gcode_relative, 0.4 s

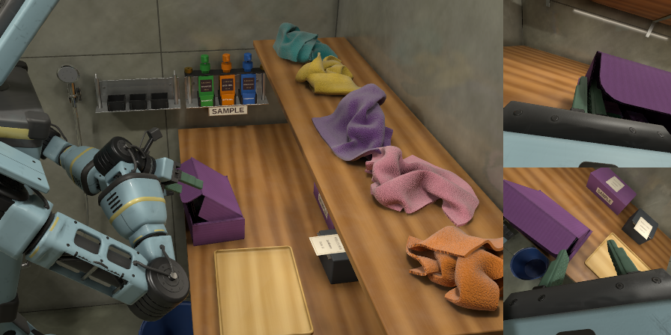R 454 -53 199, 79 9 -61, 45 -76 47, 64. L 552 154 96, 98 -18 6, -19 -98 4, 3. Base. Camera 76 -1160 937, 38 77 -51, 90 -44 1

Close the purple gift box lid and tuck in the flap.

T1 G91 G1 X20.0 Y47.0 Z6.3 A-12.6 B19.7 C11.9 S64.2
T2 G91 G1 X0.0 Y0.0 Z0.0 A0.0 B0.0 C0.0 S5.2
